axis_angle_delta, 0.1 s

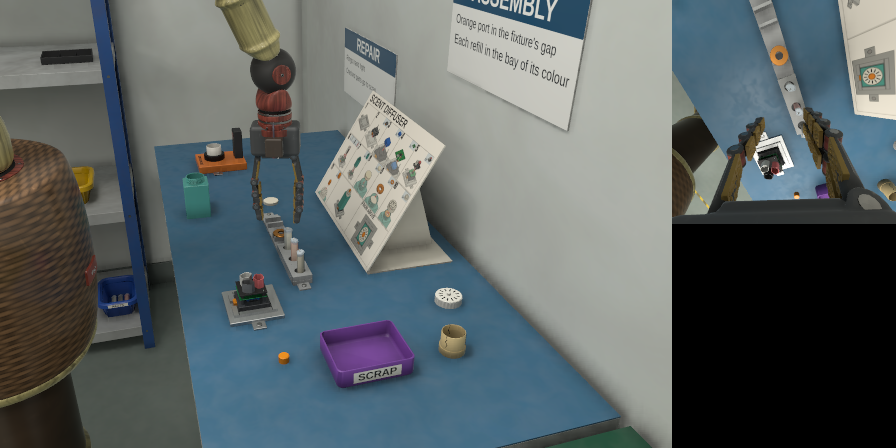R 522 192 130, 0 0 -100, 99 -10 0, 61. Base. Camera 505 -951 670, 10 89 -45, 99 -11 1

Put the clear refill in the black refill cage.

position: 1.5 3.7 -0.4; rotation: 0.12 0.00 -0.99 3.7
base: 0.0 0.0 0.0
